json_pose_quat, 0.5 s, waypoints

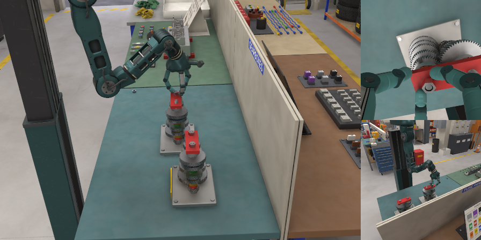R 400 94 222, 0 0 -100, -80 -61 0, 33, tips 0 -24 152, 21 12 152, -23 13 153. Base. Camera 201 -1336 914, 12 86 -50, 99 -16 -4
{"arm": {"position": [0.400, 0.094, 0.222], "rotation": [0.001, -0.896, 0.444, 0.001], "gripper": 0.033, "thumb": [0.000, -0.024, 0.152], "index": [0.021, 0.012, 0.152], "middle": [-0.023, 0.013, 0.153]}, "base": [0.000, 0.000, 0.000]}

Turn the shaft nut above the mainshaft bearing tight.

{"arm": {"position": [0.372, 0.097, 0.222], "rotation": [0.001, -0.897, 0.442, 0.001], "gripper": 0.032, "thumb": [0.000, -0.023, 0.152], "middle": [-0.021, 0.013, 0.152]}}
